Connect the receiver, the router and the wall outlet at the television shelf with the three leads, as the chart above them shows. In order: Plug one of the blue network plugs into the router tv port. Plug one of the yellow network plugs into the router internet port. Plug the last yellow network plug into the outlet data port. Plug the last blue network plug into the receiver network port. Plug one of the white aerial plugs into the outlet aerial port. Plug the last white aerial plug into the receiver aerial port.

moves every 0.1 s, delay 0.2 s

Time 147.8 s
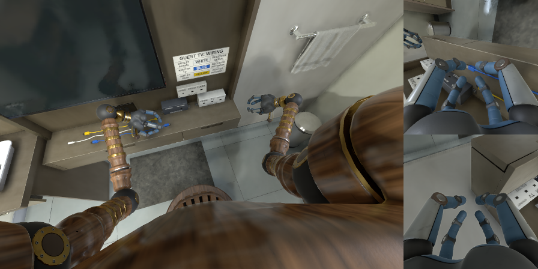C563 R590717415442570540447429547038t500471679i529500679m500529679r471500679e583665294 L435701366563575519469547417038t500529679i529500679m500471679r471501679e422669256

L515513515500499500500
L510512509500499500500
L506510503500500500500
L503507500
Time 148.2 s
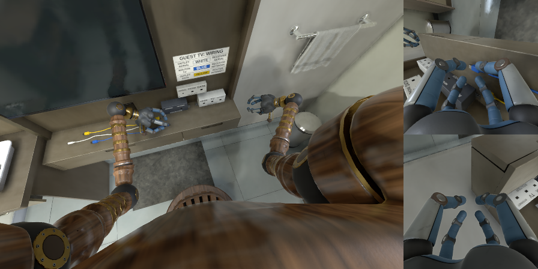C563 R590717415442571540447429547038t500471679i529500679m500529679r471500679e583665294 L442707374563575518469546417038t500529679i529500679m500471679r471501679e422667260

L501505500t500498500i497500500m500502500r502499500
L500504500t500495500i495500500m500508500r508499500
L500503499i495500500m500505500r504500500
L500504499t500497501i494500500m500505500r504500500
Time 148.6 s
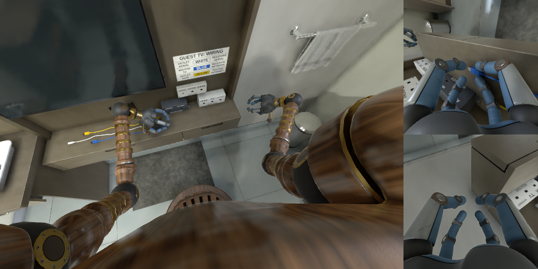C563 R590717415442570540447429547038t500471679i529500679m500529679r471500679e583665294 L443710375563575518469546417035t500527678i528500679m500472679r472500678e422667261

L500504499t500502501i494500500m500505500r500501500
L500504499t500501500i496500498m500504498r504501499
Lt500498499i494500496m500507496r508502497
Lt500497498i493500495m500508495r510502495
